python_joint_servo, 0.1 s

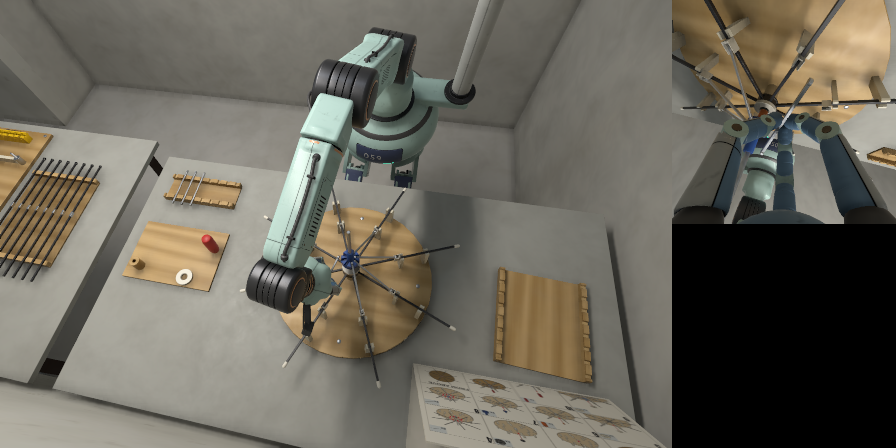R joints 9 47 55 7 93 101, 525 -57 139, -40 15 -90, -36 -93 0, 1, tips 0 -11 147, 6 5 146, -6 5 146. Torso joints 203. Base. Camera 793 63 929, -46 -14 -88, -20 98 -5
arm.servo_j([0.149, 0.813, 0.961, 0.117, 1.621, 1.763])
arm.gripper.move(0.001)
arm.move_thumb(0.000, -0.011, 0.147)
arm.move_index(0.006, 0.005, 0.146)
arm.move_middle(-0.006, 0.005, 0.146)
torso.move(0.203)
base.move(0.000, 0.000, 0.000)

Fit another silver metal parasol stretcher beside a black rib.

arm.servo_j([0.133, 0.829, 0.981, 0.129, 1.592, 1.776])
arm.gripper.move(0.000)
arm.move_thumb(0.000, -0.001, 0.142)
arm.move_index(-0.004, -0.002, 0.140)
arm.move_middle(0.004, -0.002, 0.140)
